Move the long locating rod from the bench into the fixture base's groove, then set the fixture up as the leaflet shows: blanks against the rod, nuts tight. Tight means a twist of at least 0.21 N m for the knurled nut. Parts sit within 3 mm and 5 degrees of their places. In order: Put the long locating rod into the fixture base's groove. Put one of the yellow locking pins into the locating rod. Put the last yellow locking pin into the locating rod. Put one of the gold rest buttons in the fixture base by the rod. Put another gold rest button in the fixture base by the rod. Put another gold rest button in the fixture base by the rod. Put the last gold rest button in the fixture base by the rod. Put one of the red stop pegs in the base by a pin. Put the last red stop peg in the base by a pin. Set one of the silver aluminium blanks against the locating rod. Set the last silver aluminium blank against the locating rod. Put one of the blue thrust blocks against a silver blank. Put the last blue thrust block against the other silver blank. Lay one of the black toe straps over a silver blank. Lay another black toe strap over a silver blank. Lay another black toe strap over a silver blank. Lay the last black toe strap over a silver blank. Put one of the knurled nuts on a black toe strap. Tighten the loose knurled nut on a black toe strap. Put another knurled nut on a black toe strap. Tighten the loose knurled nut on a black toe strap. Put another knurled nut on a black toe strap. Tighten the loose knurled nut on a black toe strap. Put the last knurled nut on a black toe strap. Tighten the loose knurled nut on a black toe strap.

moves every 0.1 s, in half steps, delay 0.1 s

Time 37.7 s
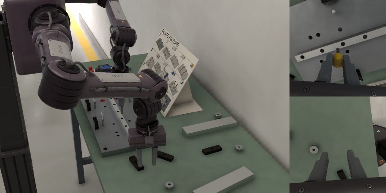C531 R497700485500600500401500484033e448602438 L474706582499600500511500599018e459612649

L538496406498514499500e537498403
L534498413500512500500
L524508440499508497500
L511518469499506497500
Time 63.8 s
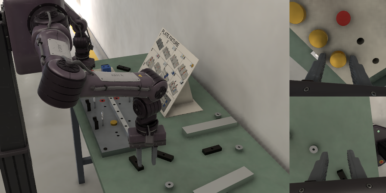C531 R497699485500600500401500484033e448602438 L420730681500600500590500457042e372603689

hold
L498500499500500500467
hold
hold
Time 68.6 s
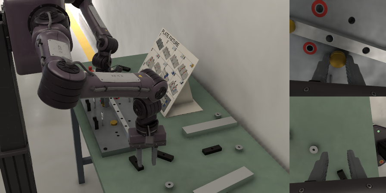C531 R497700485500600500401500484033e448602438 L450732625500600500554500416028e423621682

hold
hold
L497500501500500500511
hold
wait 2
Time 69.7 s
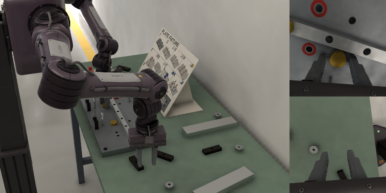C531 R497700485500600500401500484033e448602438 L450731625500600500554500416042e422620683

L470478554500490500500
L460484579500486500500
L455486587498486499500e407462531
L452486588498486499500e401460525
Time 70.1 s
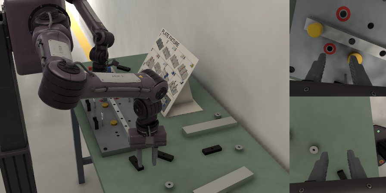C531 R497700485500600500401500484033e448602438 L444726637500600500561500421042e405613690

L452486588500484500500e402464516
L452486588502484501500e405470506
L456486590500484500500e408470498
L455486587500484500500
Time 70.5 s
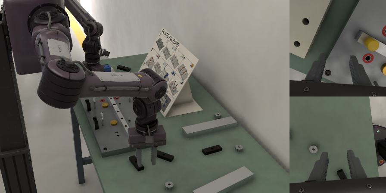C531 R497699485500600500401500484033e448602438 L435723654500600500569500427042e389608692

L452486588500486500500
L454486589500486500500
L454486589500484500500
L454486584502484501500
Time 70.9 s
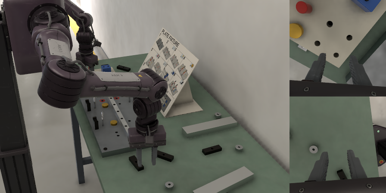C531 R497699485500600500401500484033e448602438 L424720676501600499578499437042e367601688

L456488581502486501500
L466496564500490500500
L478510536500494500500
L490514517
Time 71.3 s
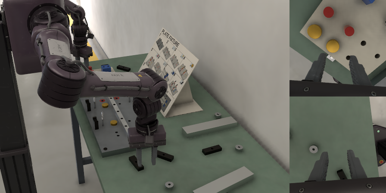C531 R497699485500600500401500484033e448602438 L417718691500600500583500444042e361599686

L497508505
hold
hold
hold
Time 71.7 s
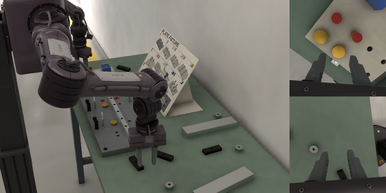C531 R497699485500600500401500484033e448602438 L416720694500600500583500445042e362599686

hold
hold
L499498497
hold
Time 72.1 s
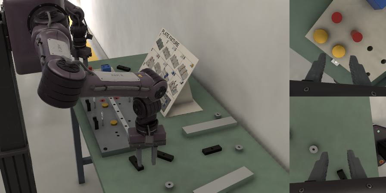C531 R497699485500600500401500484033e448602438 L416720693500600500583500445042e362599686

hold
hold
L498510499
L501520498500498500500
L501532498
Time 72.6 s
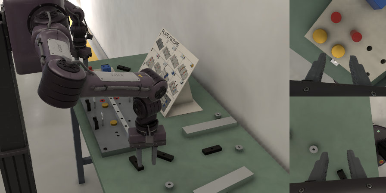C531 R497699485500600500401500484033e448602438 L416721693500600500583500445042e363599686

L500538500
L498534499
L498524499
hold
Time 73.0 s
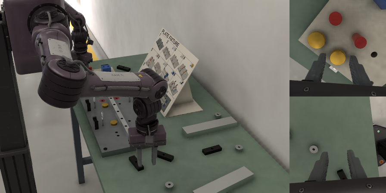C531 R497699485500600500401500484033e448602438 L416729693500600500584500445042e369602689

hold
hold
L498500499500500500460
L498500499500500500460
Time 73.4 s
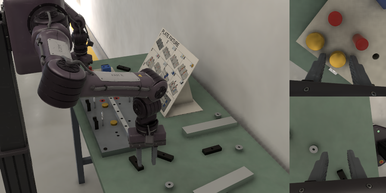C531 R497699485500600500401500484033e448602438 L416730693500600500584500445042e369602689

L498500499500500500460
hold
hold
L498498499500500500471
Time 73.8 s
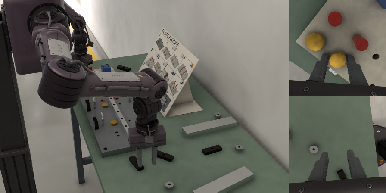C531 R497699485500600500401500484033e448602438 L416730693500600500584500445029e369602689

hold
hold
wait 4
L498482499
L499462497
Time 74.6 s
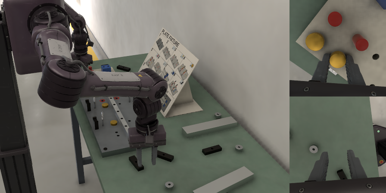C531 R497699485500600500401500484033e448602438 L416730693500600500584500445028e368602688

L500436496e456488480
L505416487e444488476
L521422461500504500500
L538444437500508500500
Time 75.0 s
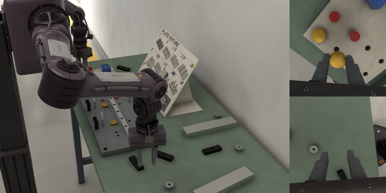C531 R497699485500600500401500484033e448602438 L417717692500600500584500445028e360599685

L548476419500510500500
L555498412500512500500
L554506409500512500500
L553508408500510500500
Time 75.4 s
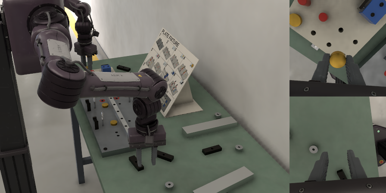C531 R497699485500600500401500484033e448602438 L427711676500600500580500439028e366600687

L553508408500510500500
L553506408498510499500e609520512
L553508408498510499500
L555508412500512500500
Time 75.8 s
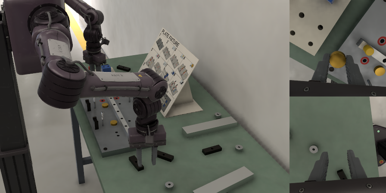C531 R497699485500600500401500484033e448602438 L440713653500600500574500433028e393606692

L552508410500512500500
L553506411500510500500
L552506410498510499500
L553508408498510499500e610524452
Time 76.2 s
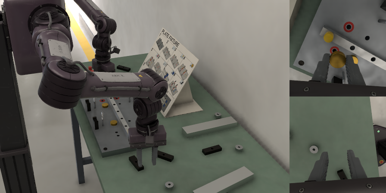C531 R497699485500600500401500484033e448602438 L451715636500600500569500427028e412611689

L552508410500510500500
L553506411500512500500
L553506411500512500500
L552508412499510497500
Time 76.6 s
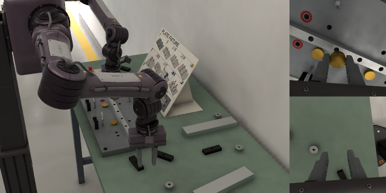C531 R497700485500600500401500484033e448602438 L465717613500600500561500421028e440618672

L549508415499510497500
L545508422498510499500
L532514447500506500500e539510442
L515520474e522508464
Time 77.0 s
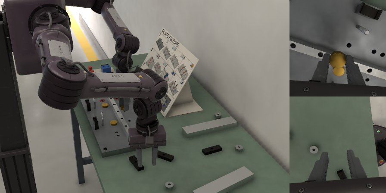C531 R497700485500600500401500484033e448602438 L476719595500600500556500417028e451622657

L502514492
L497504501498502499500
hold
hold
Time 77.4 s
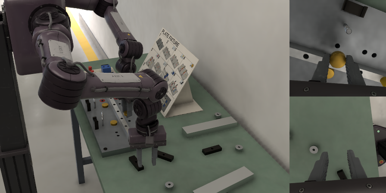C531 R497699485500600500401500484033e448602438 L477722593500600500555500416028e452622656

hold
hold
L502506504
L507514509
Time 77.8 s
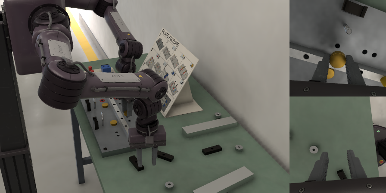C531 R497700485500600500401500484033e448602438 L477722593500600500555500416028e452622656

L505516510
L505514508
L504512505501498498500
L499508502
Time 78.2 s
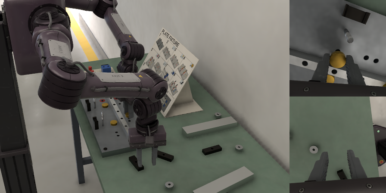C531 R497700485500600500401500484033e448602438 L479726595500600500555500416028e452624655

L497508501
L497512501
L497520501
L497526501
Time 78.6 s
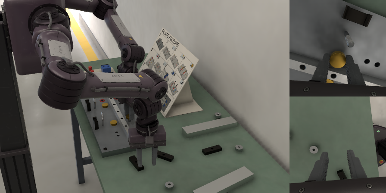C531 R497700485500600500401500484033e448602438 L479729595500600500555500417028e452626655

L497516501
hold
L499500502
hold
L499500502500500500511
hold
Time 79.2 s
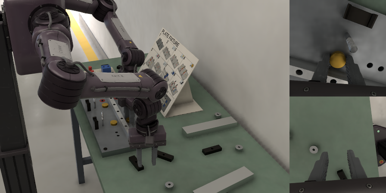C531 R497700485500600500401500484033e448602438 L479732595500600500555500417028e452627654

hold
hold
hold
hold
L495496501
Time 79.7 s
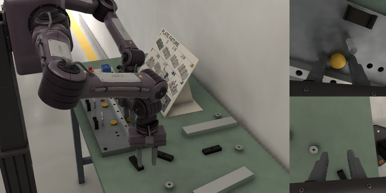C531 R497700485500600500401500484033e448602438 L479732595500600500555500417039e452627654

L495482501
L494464506500500500503
L483444525
L470432547
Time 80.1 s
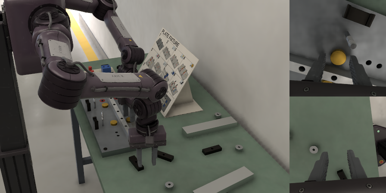C531 R497700485500600500401500484033e448602438 L479728595500600500555500417042e451625655

L456450569
L446476586
L439494594e430474575
L441498595e422474568
